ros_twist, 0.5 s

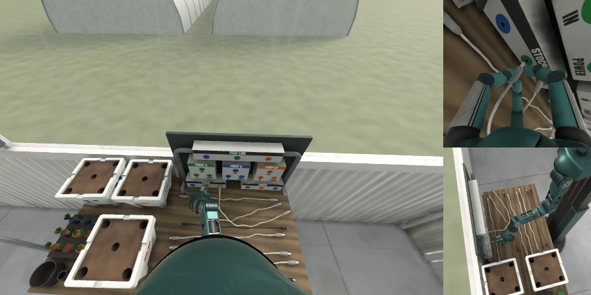R 508 47 841, 72 -18 -67, 12 -92 37, 17, tips 0 -11 153, 19 11 152, -16 9 153. Base. Camera 108 -8 1652, 67 -7 -74, -10 -100 0

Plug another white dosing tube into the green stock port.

twist: {linear: {x: 0.014, y: -0.001, z: -0.001}, angular: {x: 0.00, y: 0.00, z: -0.11}}
gripper: {position: 0.002}
thumb: {thumb_x: 0.000, thumb_y: 0.000, thumb_z: 0.000}
index: {index_x: 0.000, index_y: 0.000, index_z: 0.000}
middle: {middle_x: 0.000, middle_y: 0.000, middle_z: 0.000}
cmd_vel: {linear: {x: 0.000, y: 0.000}, angular: {z: 0.000}}
